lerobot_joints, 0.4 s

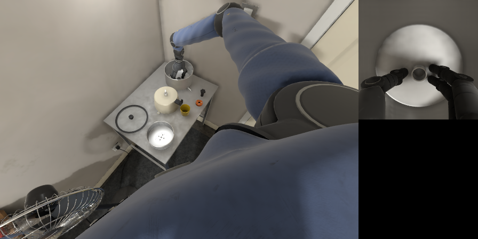R joints 79 37 -123 53 -52 15 24, 886 -535 26, -1 0 -100, 0 100 0, 48, tips 0 -36 177, 15 35 178, -15 35 178. Torso joints 872. Base. Camera 113 -43 934, 41 -26 -88, -54 -84 0
{"j1.pos": 78.7, "j2.pos": 36.9, "j3.pos": -122.8, "j4.pos": 52.5, "j5.pos": -52.2, "j6.pos": 14.6, "j7.pos": 23.5, "grip.pos": 32, "thumb_x.pos": 0.0, "thumb_y.pos": -36.0, "thumb_z.pos": 176.8, "index_x.pos": 15.2, "index_y.pos": 34.7, "index_z.pos": 178.2, "middle_x.pos": -15.2, "middle_y.pos": 34.8, "middle_z.pos": 178.2, "t1.pos": 872.2, "forward.pos": 0.0, "left.pos": 0.0, "turn_left.pos": 0.0}

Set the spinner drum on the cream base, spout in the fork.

{"j1.pos": 78.7, "j2.pos": 36.8, "j3.pos": -122.8, "j4.pos": 52.6, "j5.pos": -52.2, "j6.pos": 14.4, "j7.pos": 23.6, "grip.pos": 11, "thumb_x.pos": 0.0, "thumb_y.pos": -22.4, "thumb_z.pos": 176.8, "index_x.pos": 15.2, "index_y.pos": 20.4, "index_z.pos": 178.3, "middle_x.pos": -15.2, "middle_y.pos": 21.7, "middle_z.pos": 178.2, "t1.pos": 872.0, "forward.pos": 0.0, "left.pos": 0.0, "turn_left.pos": 0.0}
